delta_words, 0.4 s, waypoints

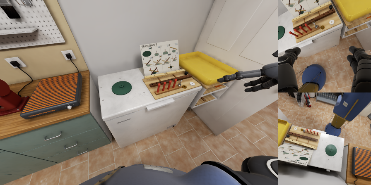R 485 303 353, -22 84 50, 96 27 -3, 145, tips 0 -84 177, 15 83 179, -15 83 179. Base. Head -4 46. Camera 574, 0 72 69, 100 1 0

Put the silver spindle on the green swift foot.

R left 15 down 4 away 27 tipnear 5 cw 6 tipright 1 close 13t500507500i500493499m500493499 B500500500
